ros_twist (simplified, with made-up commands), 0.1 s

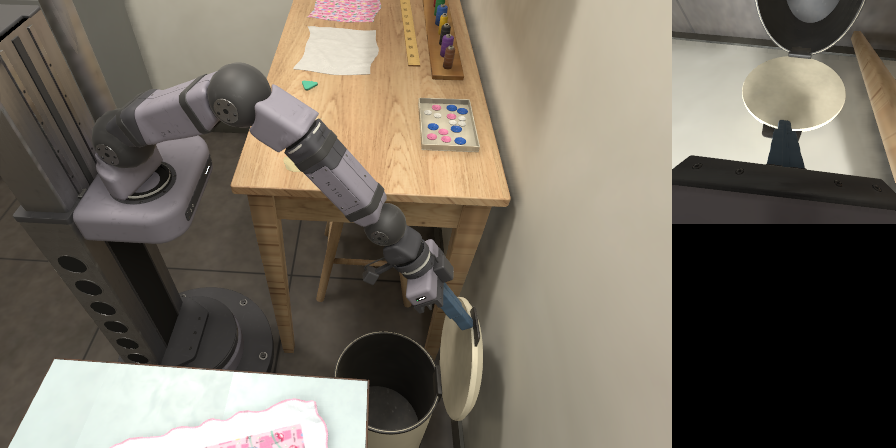R 706 -179 605, 61 -17 -77, 12 99 -12, 0. Camera 502 -656 1382, -6 67 -74, 100 8 -1

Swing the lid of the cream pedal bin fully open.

twist: {linear: {x: -0.107, y: 0.018, z: 0.121}, angular: {x: 0.03, y: 0.25, z: 0.04}}
gripper: {position: 0.000}
